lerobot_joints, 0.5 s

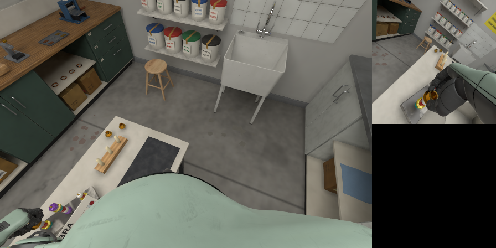R joints -76 49 32 -33 -99 118, 349 577 144, 0 0 -100, 74 -67 0, 21, tips 19 35 149, 31 75 150, 8 75 150, -14 52 67. Torso joints 841. Base. Camera 97 -22 953, 53 -18 -83, -32 -95 0
{"j1.pos": -75.8, "j2.pos": 49.2, "j3.pos": 32.0, "j4.pos": -32.8, "j5.pos": -98.6, "j6.pos": 117.9, "grip.pos": 18, "thumb_x.pos": 18.6, "thumb_y.pos": 34.8, "thumb_z.pos": 148.8, "index_x.pos": 30.9, "index_y.pos": 74.6, "index_z.pos": 149.9, "middle_x.pos": 8.0, "middle_y.pos": 75.1, "middle_z.pos": 149.6, "ring_x.pos": -13.6, "ring_y.pos": 51.5, "ring_z.pos": 67.1, "t1.pos": 840.6, "forward.pos": 0.0, "left.pos": 0.0, "turn_left.pos": 0.0}

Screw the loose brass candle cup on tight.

{"j1.pos": -75.5, "j2.pos": 50.6, "j3.pos": 29.1, "j4.pos": -32.1, "j5.pos": -98.1, "j6.pos": 119.5, "grip.pos": 22, "thumb_x.pos": 19.3, "thumb_y.pos": 32.4, "thumb_z.pos": 149.2, "index_x.pos": 31.1, "index_y.pos": 77.1, "index_z.pos": 150.1, "middle_x.pos": 8.0, "middle_y.pos": 77.8, "middle_z.pos": 149.7, "ring_x.pos": -13.5, "ring_y.pos": 51.6, "ring_z.pos": 67.0, "t1.pos": 840.6, "forward.pos": 0.0, "left.pos": 0.0, "turn_left.pos": 0.0}
